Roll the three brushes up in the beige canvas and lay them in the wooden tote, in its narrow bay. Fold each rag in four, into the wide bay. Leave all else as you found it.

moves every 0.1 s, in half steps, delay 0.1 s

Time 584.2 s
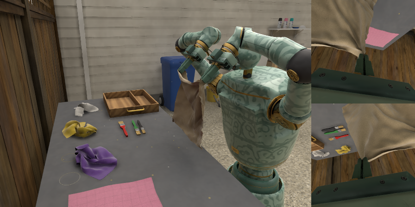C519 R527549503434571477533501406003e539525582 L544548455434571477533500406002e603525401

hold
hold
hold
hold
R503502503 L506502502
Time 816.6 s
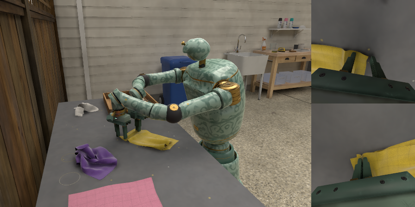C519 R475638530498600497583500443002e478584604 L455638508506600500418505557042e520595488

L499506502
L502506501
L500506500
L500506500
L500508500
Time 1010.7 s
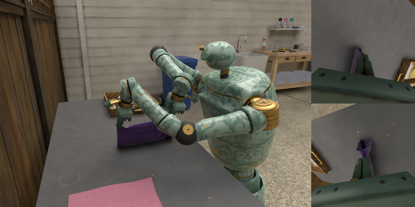C519 R516609500472592525533534412002e503534548 L457610478470592525467466588002e529594434

R513522464504502500500e504516450 L511520466504500500500
R513522464504500500500e503520452 L511520466506500500500
R513522466504500500500e505520453 L511522466
R511524466504500500500 L511524466504500501500
R510522467504502500500 L512522468504500501500
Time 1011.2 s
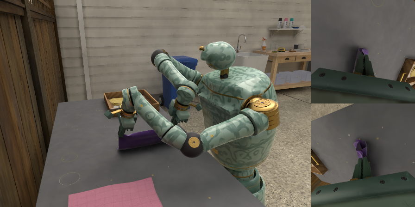C519 R519616490473591531532539414002e506539532 L460616468470591529468462587002e534603424

R512522468504502500500 L512524468506502500500
R511522470504502500500 L509522471
R511522472504502500500 L507522475504502500500
R510522474503502499500 L509520476504502500500
R510520474503502497500 L509520476504502500500
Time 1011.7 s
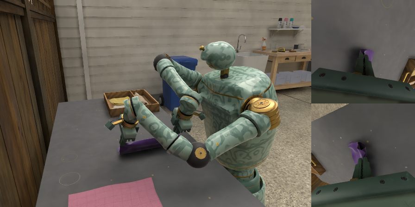C519 R522621482474590535531542415002e509543523 L463622461470590533469458585002e538608420

R509520476503502497500 L507520477504502500500
R509522476505502498500 L507522477504502500500
R509520476504502500500 L508520479504502500500
R508520478503502499500 L508520478503502499500
R510520480503502499500e505528476 L508518479503502499500
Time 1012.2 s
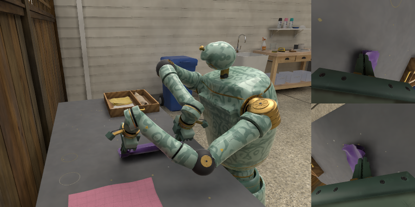C519 R524627476476589539530545416002e512548515 L465628455471588537470455584002e542613416

R509518482503502499500e501534479 L507518481503502499500
R507516481503502499500e501534481 L506518483504502500500
R506516483504502500500e505530481 L506514483504502500500
R508516486e504530482 L506514485503500499500
R507514488503500499500e503526486 L505514487503500499500
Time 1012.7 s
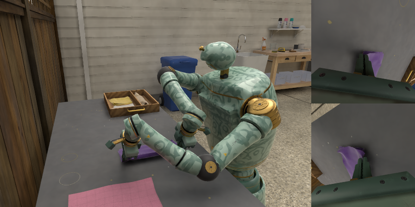C519 R526632470478588542529547417002e513556509 L467633450473587541472452583002e545616413

R504508491e498522493 L504508491503500499500
R504504495501500498500e498518495 L502504494
Re499510497
R502500501
hold
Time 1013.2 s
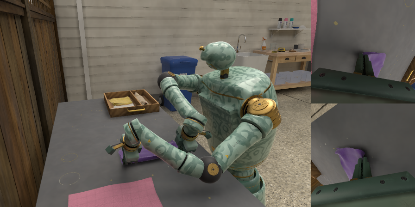C519 R526634468479587544529548417002e513561507 L467635447474587542471451582002e546617412

hold
hold
R502498501500502500510 L502498501500500500510
R502498501502502501507 L502498501500500500506
R502500501502500501500
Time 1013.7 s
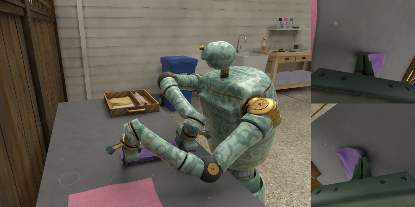C519 R527634468479588543529548417008e513561507 L467635448474587542471451582011e546617413

hold
R500498500498500499507 L500500500500500500508
R500498500
R500498500500500500500
R502500501 L502498501
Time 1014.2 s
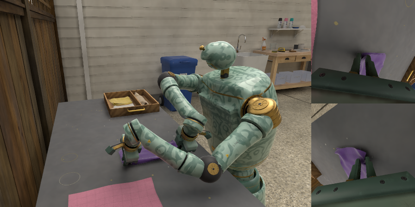C519 R527634468479588544529548417015e513561507 L467635447474587542471452582015e546617413

R502500501500500500507 L502498501500500500507
hold
hold
hold
R502496501 L502494501
R502492501498500499500 L503490499498500499500
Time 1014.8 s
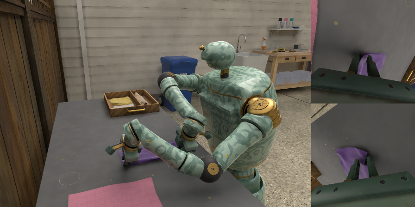C519 R527634468479587544529548417022e513561507 L467635447474587542471451582022e546617412

R501484498496500500500 L501486496494500500500
R501480496492500499500 L501480496492500499500
R501474496491500496500 L503474497491502496500
R501472496491500496500 L503472497491500496500
R500474500491498496500 L504472495489498496500
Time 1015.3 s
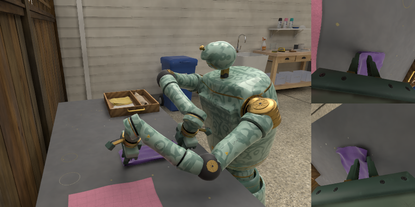C519 R527630467480590539530544415022e512559510 L468631447476589538471456585022e545613412

R497476503489494496504 L506476496489494494504
R491480514488488493500 L508480495490488492500
R485484522488484491505e458510548 L512484496489482489505
R478490530489480489500e453518557 L514488497490476488500
R474492535489476489504 L515490495490472486504
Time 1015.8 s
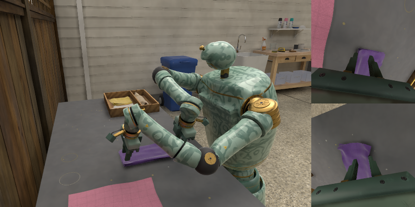C519 R525625469483594529538533414031e505557518 L469626445479594527461466586031e542606410

R473492539489474489500 L517490496490472486500
R474492539488474487505 L519490496489472485505
R474492539488474487500 L517490496489472485500
R474492539487474489504 L517490496489470485504
R475492538489476489500e472536573 L519490496490470486500
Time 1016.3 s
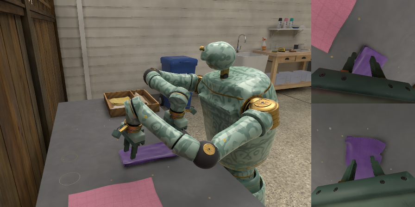C519 R518623479489598515560518423040e494563536 L473623444486598513437481575040e541598408

R475492538489476489505e478540571 L519490496490470486504
R475494538489474489500 L519492496490472486500
R475494533491472490503 L519494501490472486504
R476496523492472493500 L522494504493470489500
R478498513493470495500 L523496507497470492500
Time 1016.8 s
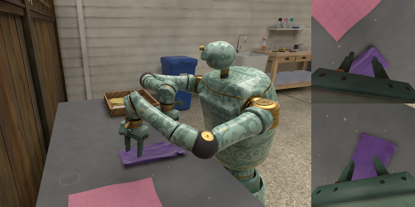C519 R511621488497600502578504438052e488572555 L478621443496600502417496556052e539589407

R479502505495468496500 L525502512500470496500
R477504498498468499505 L528504517503470497505
R477506493497468501500e498532499 L528504517503470499500
R478506492497466501503 L528504517504470500503
R478506492497466501500 L529506520504470500500
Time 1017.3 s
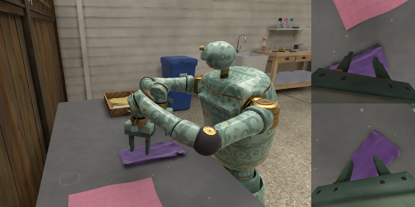C519 R504622489500600498594499466060e487582559 L485622447500600501404499528060e541585403

R479504492497466501500 L529504520503470499500e508500490
R479506492497466501500 L529504520503470499500
R478506492497466501505 L527506519503468499505
R478506492497468501500 L528506517503468499500
R479504492497466501500 L527504519504470500500
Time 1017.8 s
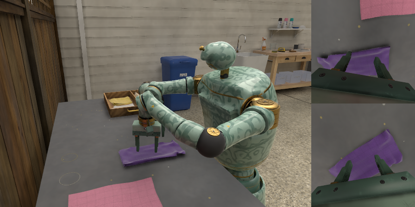C519 R498624486501600496600499497065e487588558 L492624452499600504400499500065e543584401

R479506492497466501500e505532493 L527504519504470500500
R478506492496468500504 L528504517503470499504
R479506492497470501500 L524504516503474499500
R482504496497474503500 L520502514503478499500
R489502496497482501500 L515502510503484499500
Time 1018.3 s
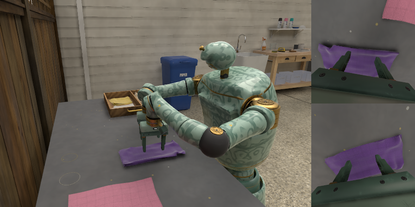C519 R493625484502600494597499524069e488593557 L498625456498600506403499476069e545583399

R494500498497488501500 L511502506501488498500
R498500499 L507500505
hold
L502498501
hold
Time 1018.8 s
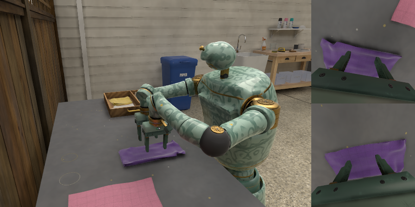C519 R491626484502600493594500533069e489595556 L500626458498600506406500467069e545582398

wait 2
R502504501 L502504501
R502512501 L501512503
R503522503 L501524503502500501500
R503532503 L502532505
R505538504 L502536505501500503500
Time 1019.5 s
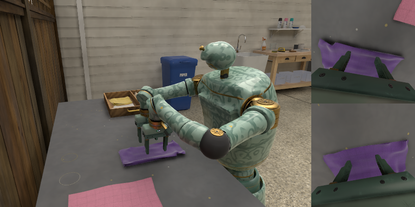C519 R491629484502600493594500533069e489597557 L500629458498600507406500467069e545584398

R505536504e510536502 L502536505
R503526503 L503528503
R502516501 L503518503
R502508501
hold
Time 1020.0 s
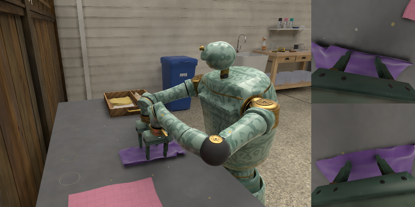C519 R491636485502600493594500533069e491604557 L500637459497600507406500467069e546590398

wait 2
L500500500
R500502500 L500502500
R500504500 L502504501
R502506501 L502506501
R502506501 L502506501
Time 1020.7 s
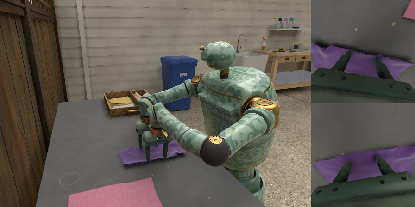C519 R491638485502600493594500533069e492606558 L500637459497600507406500467069e546591399

R502506501 L500506500
R502506501 L500506500
R502508501 L502506501
R502506501 L502506501
L500506500
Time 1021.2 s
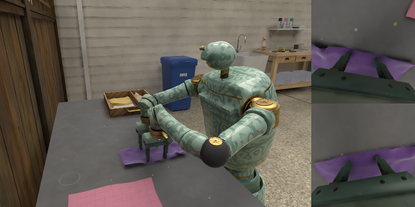C519 R491638485502600492594501533069e492606558 L500639459497600507406500467069e546592399

R502506501501500498495 L500506500500500500495
hold
hold
hold
hold
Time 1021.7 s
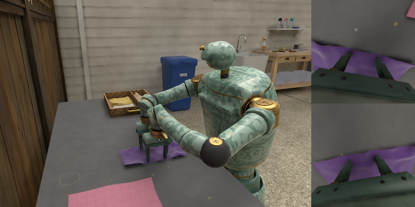C519 R491638485502600493594500533064e492606558 L500639459497600507406500467069e546592399

hold
R500506500500500500495 L500506500500500500495
hold
hold
hold
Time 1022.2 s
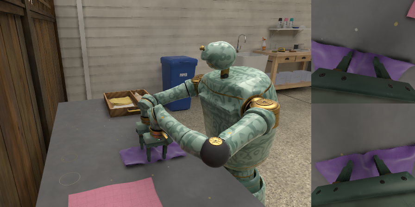C519 R491638485502600492594501533059e492606558 L500639459498600507406500467059e546592399

R502506501501500498495 L501506498499500502495
hold
hold
L500506500500500500500
R500506500500500500495 L500506500500500500496
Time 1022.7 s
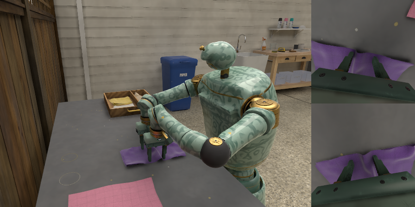C519 R491638485502600493594500533055e492606558 L500639459497600507406500467054e546592399

hold
hold
hold
R500506500501500498495 L499506497500500500494
hold
hold
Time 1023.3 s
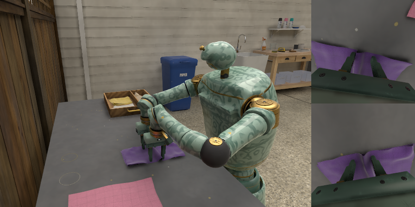C519 R491638485503600493594500533045e492606558 L500639459498600508406500467045e546592399

hold
R501506503500500500496 L500506500499500502496
hold
L501506498500500500500
hold
R500506500501500498494 L500506500500500500495
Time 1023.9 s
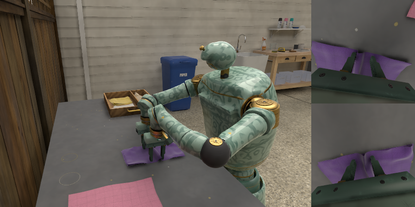C519 R491638485502600492595500533041e492606558 L500639459497600508406500467041e546592399

hold
hold
hold
R502506501500500500496 L500508500500500500495
hold
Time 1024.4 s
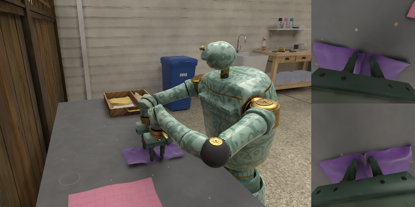C519 R491638485502600493595500533032e492606558 L500639459497600508406500467031e546592399

L500506500
R500508500
R500508500500500500495 L500506500500500500495
R500506500
hold
hold
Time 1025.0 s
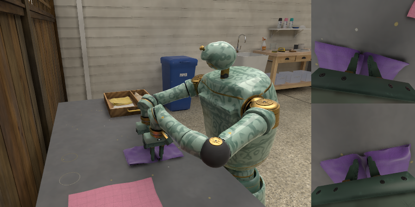C519 R491638485502600493595501533027e492606558 L500639459497600508406500467027e546592399

R502506501501500498495 L501506498500500500495
hold
hold
L500508500
R500508500500500500494 L500508500500500500495
L501506498
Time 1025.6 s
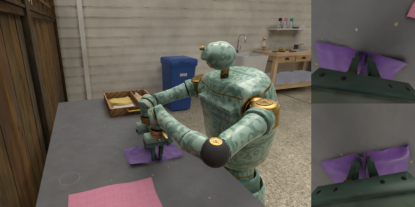C519 R492638485502600493595500532022e492606558 L500639459497600508406500467022e546592399

R499506502
hold
R500506500500500500496 L501508498500500500495
hold
L500506500
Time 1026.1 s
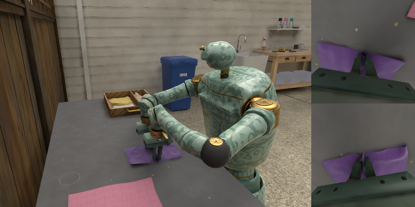C519 R492638485502600492595500532013e492606558 L500639459497600508406500467013e546592398

hold
R499508502500500500495 L500506500500500500495
hold
R500506500
hold
R499506502503500499497 L499506497500500500497
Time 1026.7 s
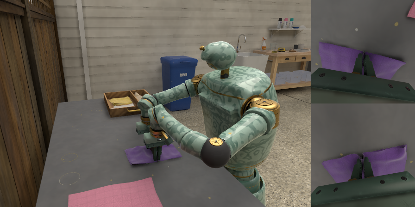C519 R492638485502600492595500532008e492606558 L501639459497600508406500467007e546592398

hold
R500508500500500500500
hold
R499506502500500500497
R499506502500498500504
hold
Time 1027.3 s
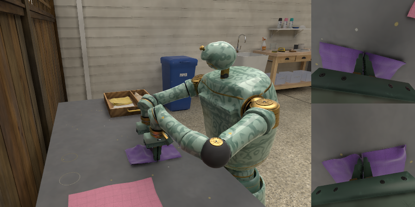C519 R492638485502600493595500532004e492606558 L500639459497600508406500467004e546592398

hold
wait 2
R497504501 L501504498
R497498501 L501500498
R499490502 L499490497498500499500
R500480500503502499500 L501480498
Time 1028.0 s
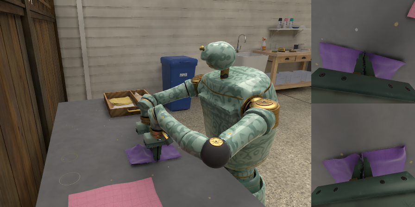C519 R491638485502600492594500533004e491606558 L500639459497600508406500467004e546592398

R500468500 L500468500
R500462500 L501460498
R497456501 L499456497498500499500
R496452500 L496450499
R496446500 L496446499
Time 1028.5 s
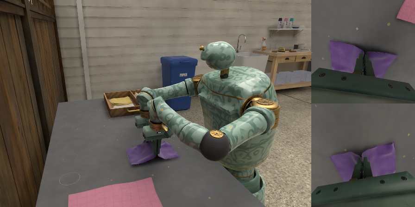C519 R491629485503600493595500532004e489598557 L500629459497600507406500467004e545585398

R496444499e493460495 L496446499
R494442498 L494444498
R493444497500500500500 L493444495
R488444498499500502500 L489444496499500502500
R482446496499500504500 L482446496499500504500
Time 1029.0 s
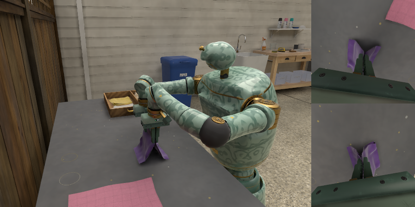C519 R489614484503600493595500532004e488586556 L498615458497600507406500467004e544574399

R471448493497500507500 L473448492497500507500
R463448490496500509500 L464450488496500509500
R457450490495500513500 L457450488496500511500
R453452489497500514500 L454452487495500513500
R449458487496500516500 L450456485494500515500e488490519
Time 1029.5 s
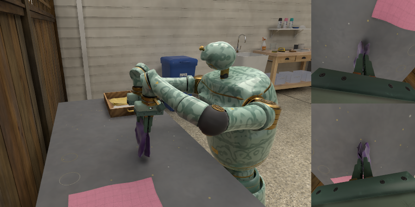C519 R479600481495599490594508532004e488575553 L488600455489599504406491467004e543565403

R444462485496500516500e504480484 L444462485494500517500
R439472486496500518500 L440472484494500517500
R435476486494502517500 L435476484494500517500
R435482484494500517500 L434480483494500517500
R433484485495500519500 L434482483493500519500
